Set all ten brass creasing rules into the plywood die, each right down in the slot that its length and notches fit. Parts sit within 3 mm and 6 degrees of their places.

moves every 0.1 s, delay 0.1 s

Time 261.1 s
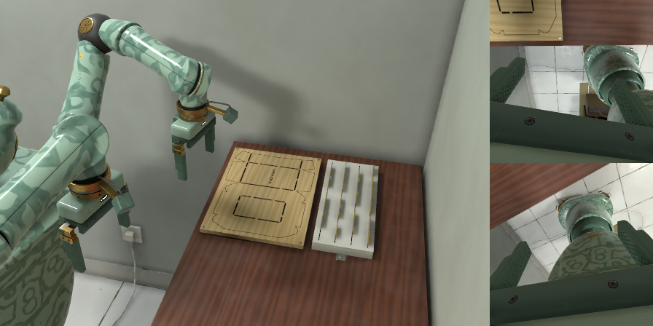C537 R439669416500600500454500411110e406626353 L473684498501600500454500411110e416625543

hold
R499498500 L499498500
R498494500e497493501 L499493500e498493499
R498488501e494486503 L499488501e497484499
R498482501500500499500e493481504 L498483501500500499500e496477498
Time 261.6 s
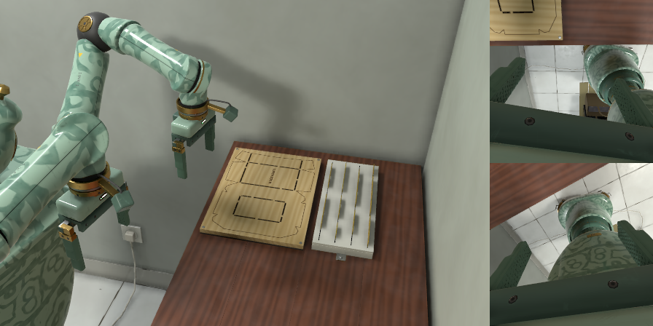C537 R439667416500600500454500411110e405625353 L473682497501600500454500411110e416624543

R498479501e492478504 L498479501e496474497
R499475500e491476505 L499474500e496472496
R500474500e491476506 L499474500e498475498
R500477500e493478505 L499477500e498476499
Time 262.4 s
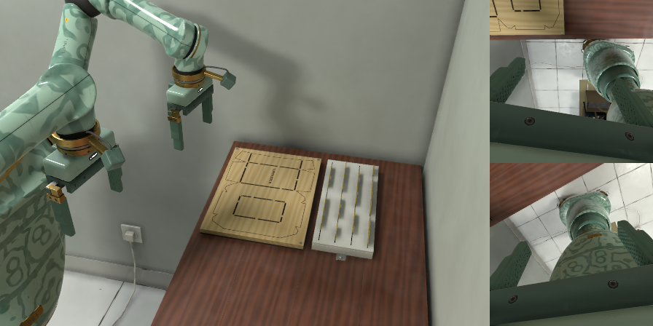C537 R438648417500600500454500411110e399605357 L472663498502600500454500411110e414602541

R500478500e495479504 L500479500e499478500
R500480500e495480504 L500479500e500478500
R500480500e495480504 L500479500e500478500
R500480500e496480503 L500481500e500479500
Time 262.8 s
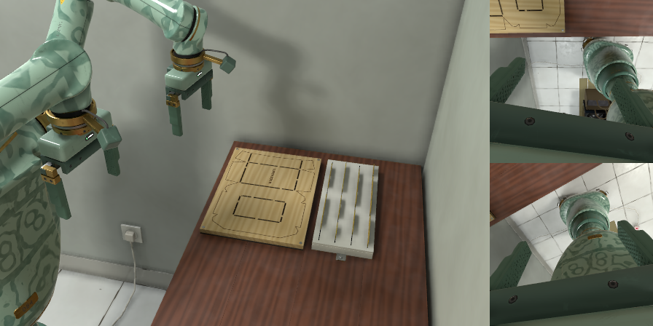C537 R439639417500600500454500411110e396596359 L472654498502600500454500411110e414592541

R500480500e496480503 L500481500e500479500
R500480499e496480503 L500480500e500479500
R500480499e496480503 L500480500e500479500
R500480500e496480503 L499480500e500479500
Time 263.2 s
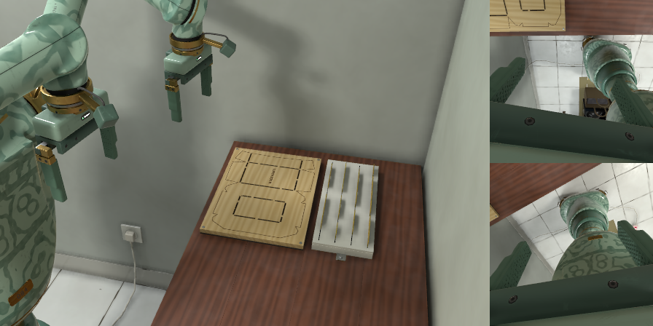C537 R439630416500600500454500411110e394588360 L473645498502600500454500411110e414583540

R500480500e497480503 L500480500e500479500
R500481500e497480503 L500481500e501479499
R500481500e497480503 L500480499e501479499
R500482500e498481502 L500481499e502479500
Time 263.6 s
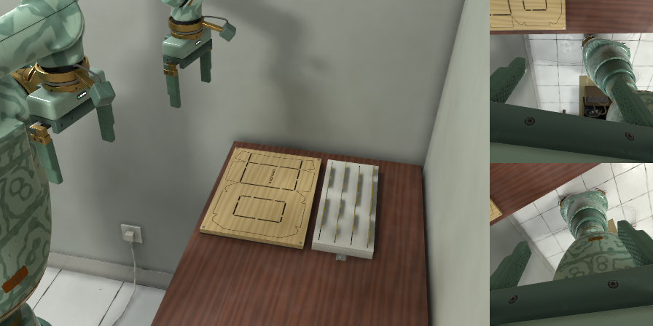C537 R439621416500600500454500411110e393579362 L473637498501600500454500411110e414573540

R500486499e499483501 L500486500e503481501
R500491499e499489500 L500492500e503488501
Re500496501
hold
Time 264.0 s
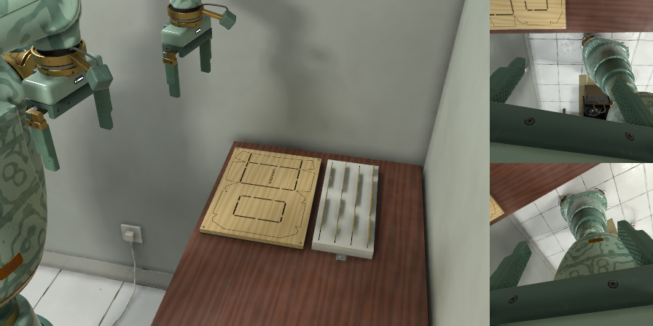C537 R439617416500600500454500411110e392572362 L473632498501600500454500411110e415566540

R500499500
R499499500500500500500
hold
hold
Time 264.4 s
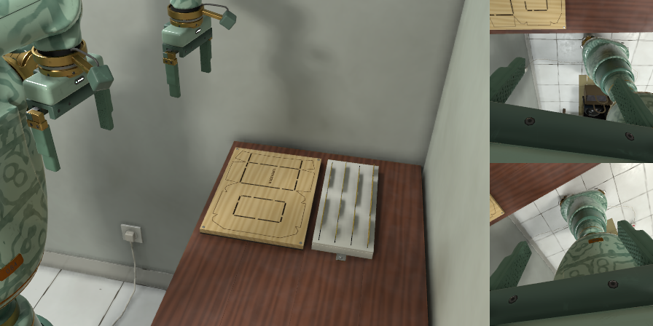C537 R439617416500600500454500411110e392572362 L473632498502600500454500411110e415566540

L500499500500500501500 B499502498
B498506493
B496510489
R500499502 B495513485
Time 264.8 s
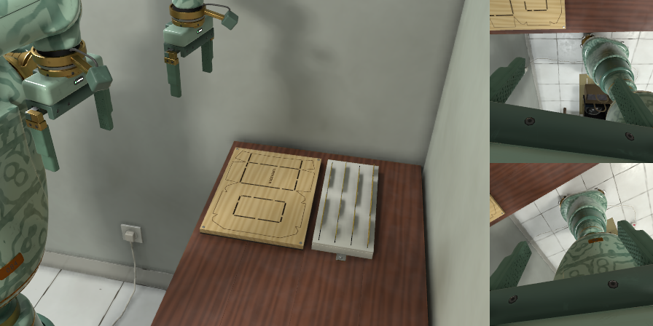C537 R439617416500600500453500412110e391572363 L474632497501600500453500412110e416566541

B494517481
B493521477
B492524473
B491527469
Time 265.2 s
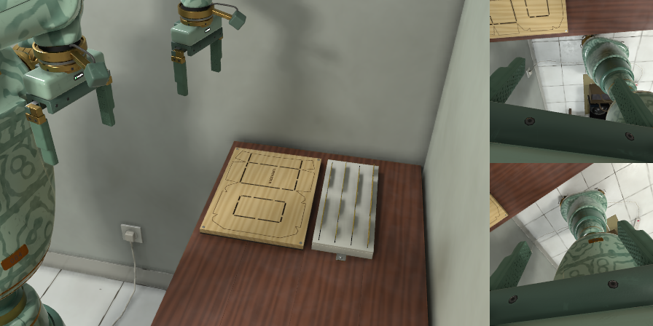C537 R438617420500600500448500415110e388572369 L478632498501600500448500415110e422566545

B490530466
B489532464
B488534462
B487537459
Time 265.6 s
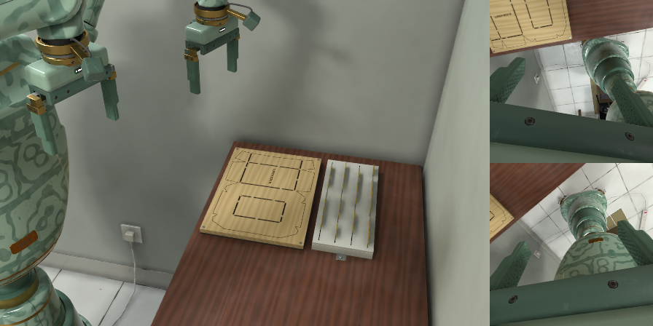C537 R438617425500600500439500421110e383572379 L486632499501600499439500421110e435566551

B487539457
B487539456
B487540455
B487541454
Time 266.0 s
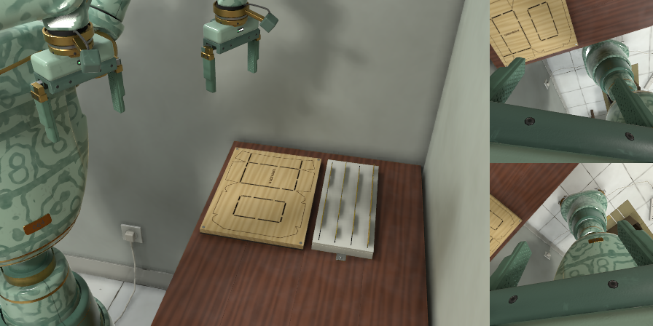C537 R438617433500600500429500430110e377572394 L495632500501600499429500429110e451566557

B487541454
B487540455
B487539456
B487538457
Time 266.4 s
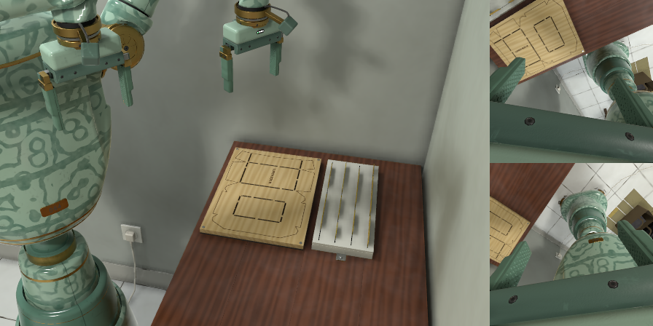C537 R439617440500600500420500440110e373572409 L505632498500600499420500440110e469566561

B487537458
B488535461
B489534463
B490531466
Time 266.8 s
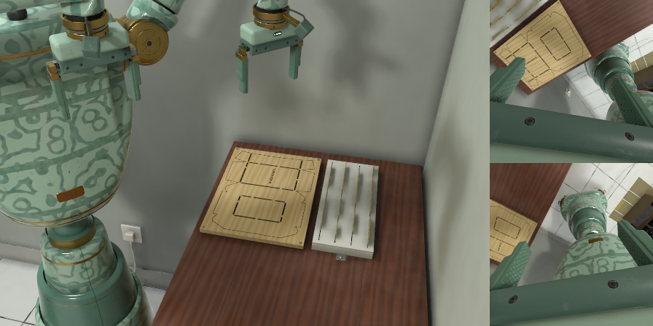C537 R441616446500600500413500450110e372572424 L514632496500600499413500450110e486566563

B490528469
B491525472
B492521475
B494518479
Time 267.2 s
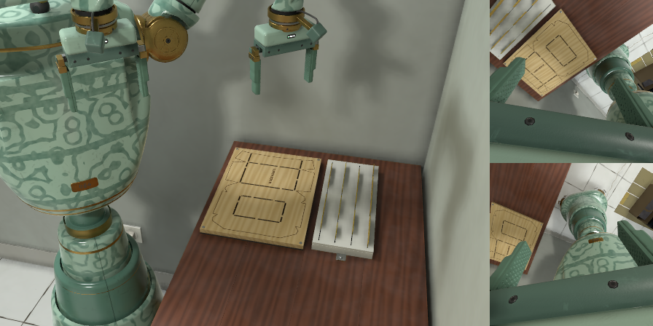C537 R443616450500600500409500459110e372572436 L520632493500600499409500459110e500566563

B495515484
B496511488
B497507492
hold
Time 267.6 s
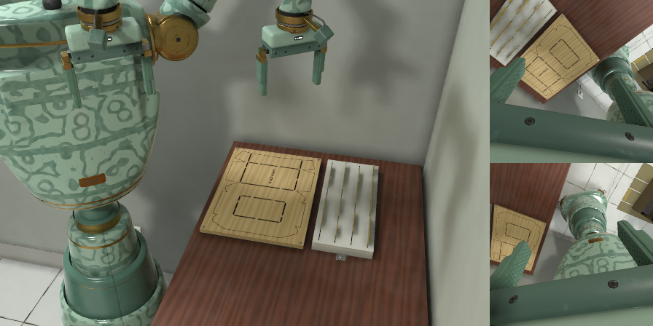C537 R444617452500600500407500463110e373572442 L523632492500600499407500463110e507566562

hold
hold
hold
hold
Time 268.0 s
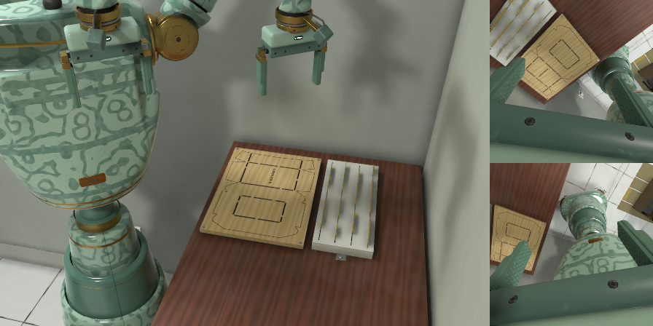C537 R444617452500600500407500463110e373572443 L523632492500600499407500463110e507566562

hold
hold
hold
hold
L500500502501500500500
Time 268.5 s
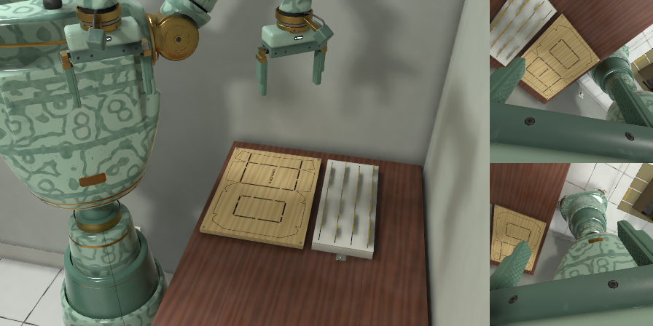C537 R444617453500600500407500463110e373572443 L523632492500600499407500463110e507566562

L500501504502501499500
L501502506504502497500e500499498
L502503509507502496500e500499497
L503504513509503495500e500499496
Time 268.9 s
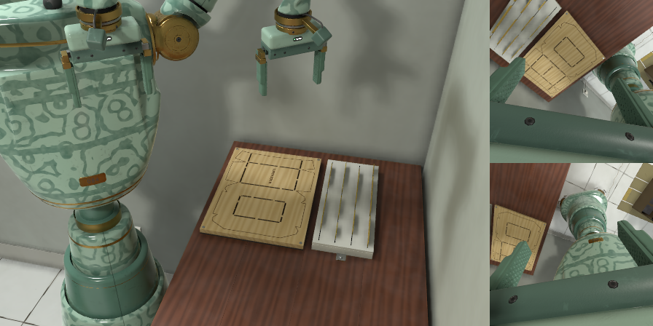C537 R444616453500600500407500463110e373572443 L524633494503600504406504465110e507565562

L504505515510504493500e500498495
L506504517512505491500e499497494
L509502519514505489500e499497492
L513500520516506487500e499497490
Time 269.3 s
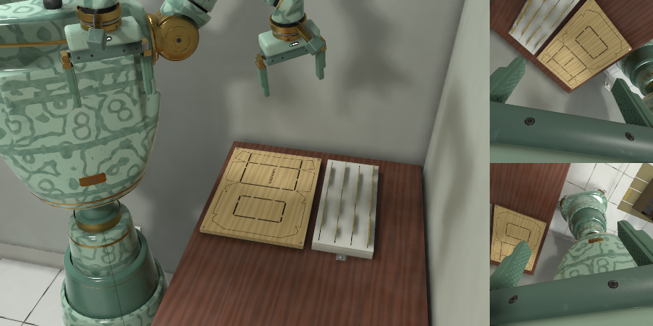C537 R444617453500600500407500463110e373572443 L526635501515597520406520473110e507565560

L518496520517507483500e499496489
L522492517517507479500e499496488
L524487510514507476500e499496487
L525483503511508474500e500497487
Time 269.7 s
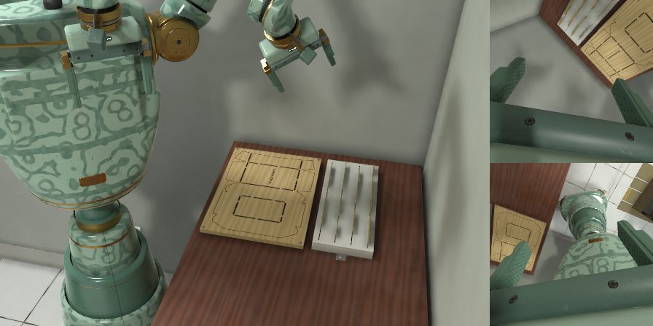C537 R444617453500600500407500463110e373572443 L535633508543581539414550490110e507563555

L525479497509509473500e500497486
L523476490506510472500e500497486
L521473483503512470500e500498486
L517471476499514470500e500499486
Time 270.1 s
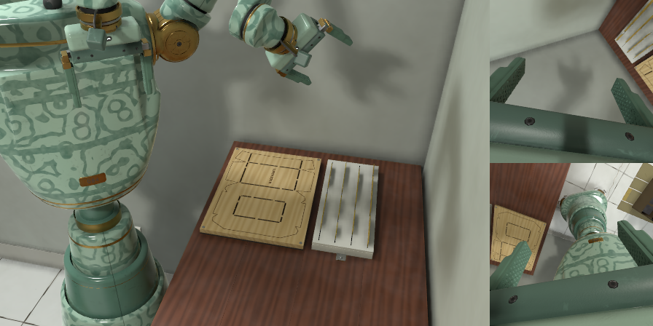C537 R444617453500600500407500463110e373572443 L545623505577551538442581508110e507562549

L512468469497517470500e500499487
L506467464495519471500e501500486
L499467460492521472500e502501486
L493469458490523473500e503502487
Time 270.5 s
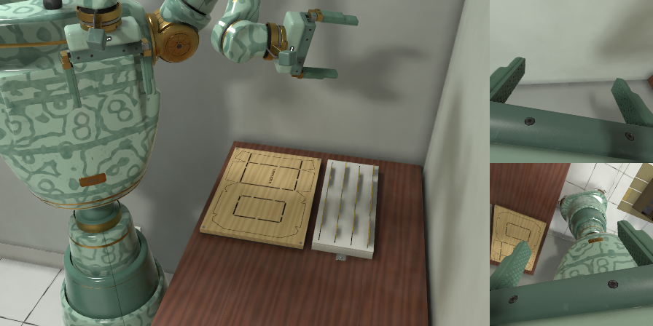C537 R444616453500600500407500463110e373572443 L549609491598513513486598511110e507562543

L488471458489524475500e505504488
L484474460488525478500e507506490
L483477463488525480500e509507492
L483481468489524482500e511509493
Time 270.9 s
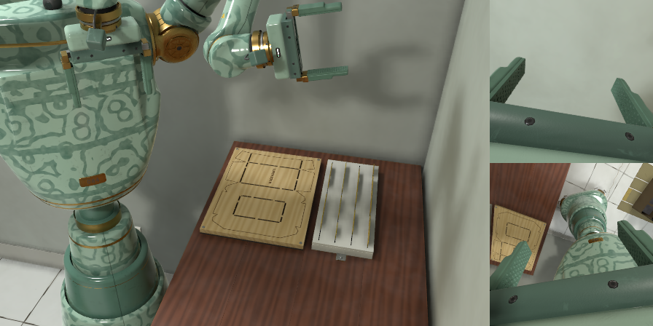C537 R444616453500600500407500463110e373572443 L544597473595476479523597492110e508563537

L486485474489522484500e513511496
L489489480490520486500e514513498
L493493486491519487500e515515501
L495497491493517487500e516517503
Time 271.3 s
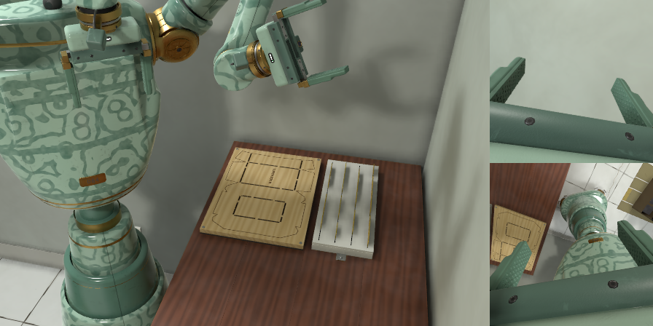C537 R444617452500600500407500463110e373572443 L538591462576451457538586467110e513567535

L497500496494515486500e517519505
L498502501495513485500e517520508
L498503507496511485500e516521513
L499502514497506483500e517524521
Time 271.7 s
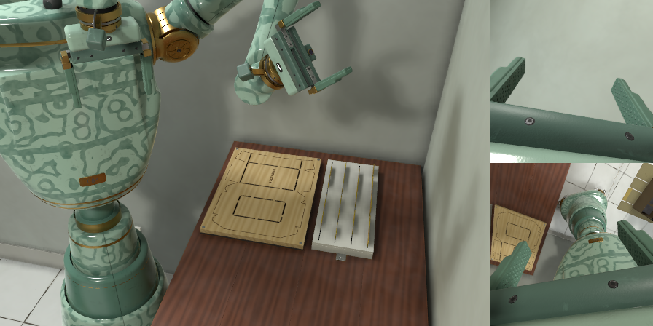C537 R444617452500600500407500463110e373572443 L537591461553433449546574450110e521575537

L503500525497499481500e518530531
L508497536496488479500e518539541
L510496541495478480500e517550546
L509498539494472483500e514556541
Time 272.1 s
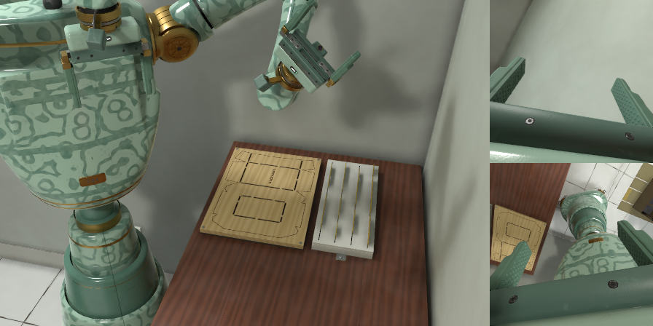C537 R444617453500600500407500463110e373572443 L539591473536418457569555453110e528588550

L505501532494470486500e510558528
L500504524495469489500e508561518
L494505515495469491500e507563505
L488504509494470493500e504563492
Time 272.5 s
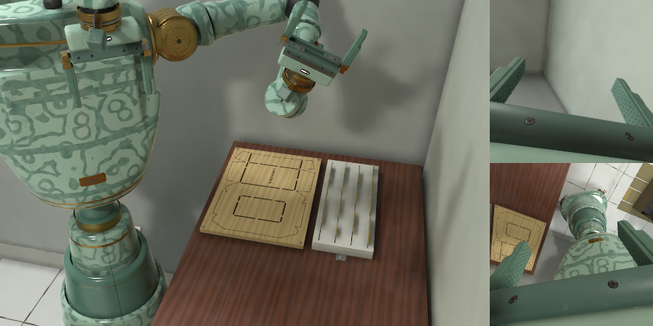C537 R444616453500600500407500463110e373572443 L541592486534408480592537487110e533613564

L483501504493470495500e502560481
L481493502491469499500e500554470
L482485505489468504500e498547462
L487479513487466510500e495540457
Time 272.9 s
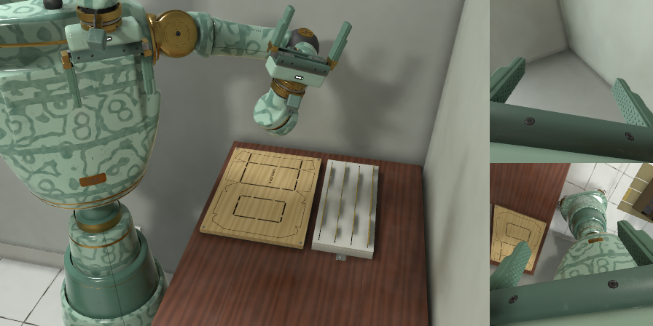C537 R444616453500600500407500463110e373572443 L534591488535406508590535526110e534639556

L495476522485465517500e492533451
L504478530485465526500e490526449
L511484536486468535500e487521448
L516492539488473542500e484516447
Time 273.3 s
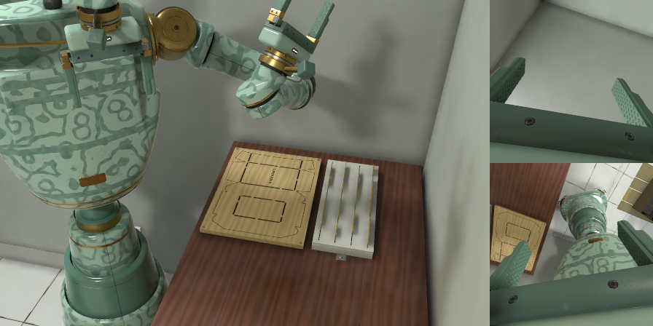C537 R444617453500600500407500463110e373572443 L534582499548426548551568553110e531654535

L519502538492479546500e482510449
L521512534495486550500e480505449
L520519530496493551500e477500448
L518526527496499552500e474493447
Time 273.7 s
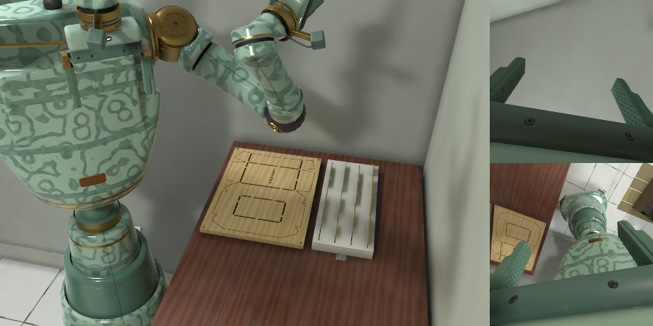C537 R444617453500600500407500463110e373572443 L542584515567476570478584549110e523659513

L515532527494504551500e472486448
L512537528490506546500e472479452
L506540528486505539500e475474459
L501542527482502533500e479471466
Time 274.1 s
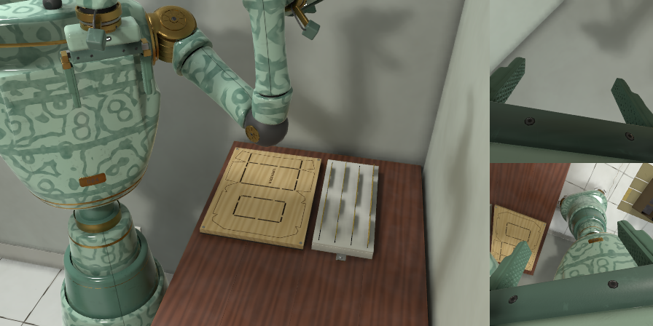C537 R444617453500600500407500463110e373572443 L548599526567535565429554544110e512653490

L496543524481499528500e482469473
L491543520481497525500e484469478
L487543514482496525500e485469482
L484542507484497525500e484468484
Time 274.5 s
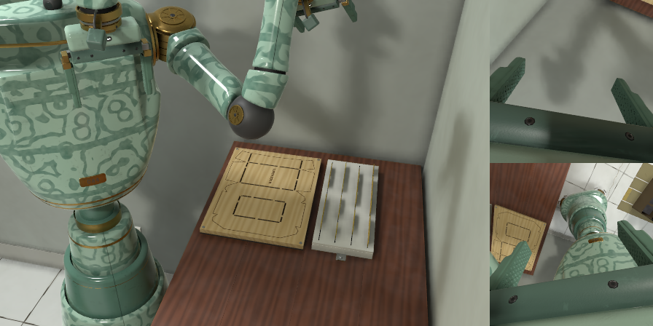C537 R444617453500600500407500463110e373572443 L546618535543576549410531532110e503640478

L482539500485500524500e484469486
L481535495487502523500e486472489
L480532491489503522500e485473491
L481529489490503520500e485475492
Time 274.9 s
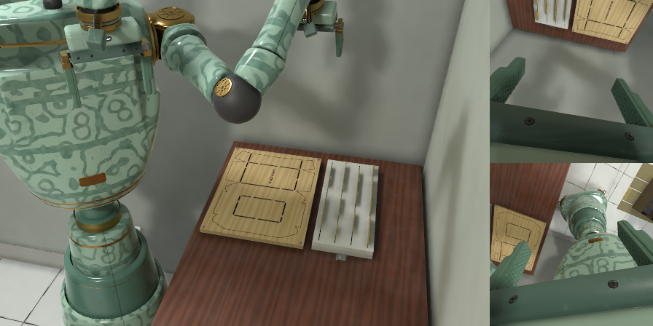C537 R444617453500600500407500463110e373572443 L538635534512595530404503529110e497627472

L482526489490501516500e488477495
L485524491491498512500e490477497
L489524494492493508500e494481499
L495526498493485504500e500486501
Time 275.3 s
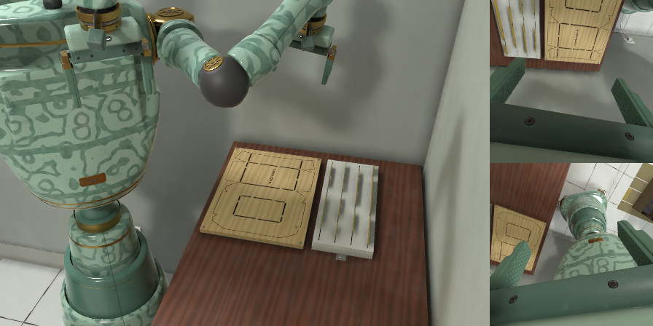C537 R444617453500600500407500463110e373572443 L531647529490598516406486530110e491617469

L500527502494477499500e505488504
L504526507496472495500e509492506
L505522510498471494500e511496507
L505518511499473494500
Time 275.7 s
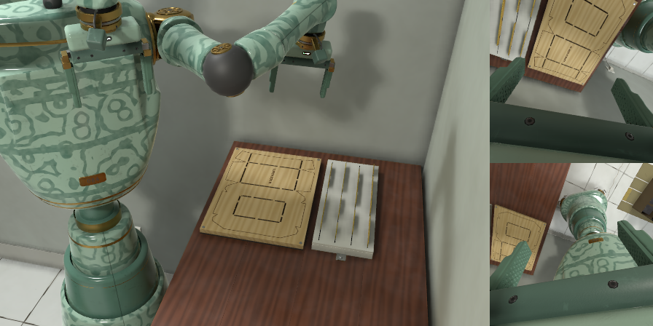C537 R444617453500600500407500463110e373572443 L531658531489599505401489496110e493612471

L505515511499475494500
L504513511499478495500
L504510510500481496500
L503508509500484496500
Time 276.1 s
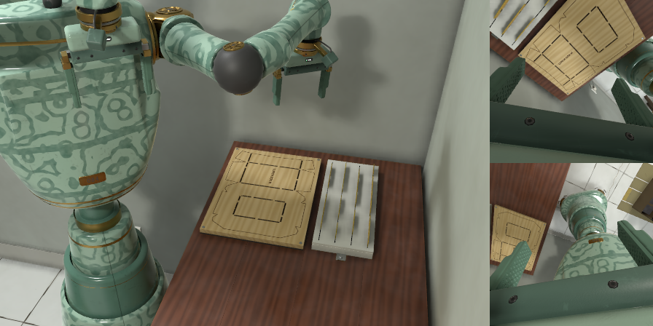C537 R444617453500600500407500463110e373572443 L533665535495600500408496461110e497612473

L502506508500487497500
L501505506500490498500
L501503504500493498500
L500501502500496499500
